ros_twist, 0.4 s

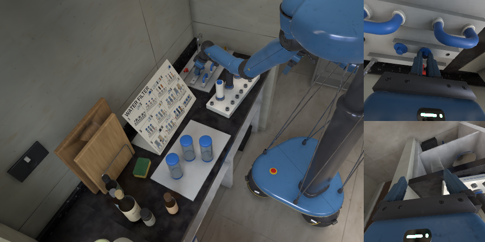R 355 -82 868, 27 13 -95, -43 90 0, 94. L 670 347 816, 32 21 -92, -56 83 0, 15. Base. Camera -513 856 1988, 59 -17 -79, -44 -89 -13

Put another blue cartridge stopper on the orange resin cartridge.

right_twist: {linear: {x: 0.000, y: 0.000, z: 0.000}, angular: {x: 0.00, y: 0.00, z: 0.00}}
right_gripper: {position: 0.094}
left_twist: {linear: {x: 0.001, y: -0.005, z: 0.002}, angular: {x: -0.01, y: -0.01, z: -1.81}}
left_gripper: {position: 0.000}
cmd_vel: {linear: {x: 0.000, y: 0.000}, angular: {z: 0.000}}
